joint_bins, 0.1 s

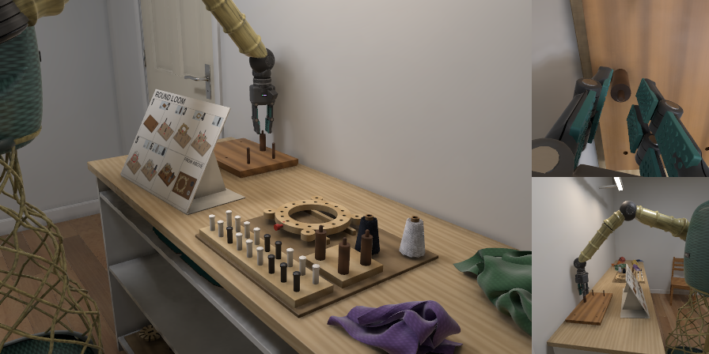R joints 112 -16 -2 70 11 -43 117, 895 -40 111, 0 0 -100, -93 37 0, 28. Torso joints 767. Base. Camera -97 -1460 521, 55 77 -33, 81 -58 -1

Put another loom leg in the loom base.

133 130 129 134 127 130 123 64 128 128 128 128
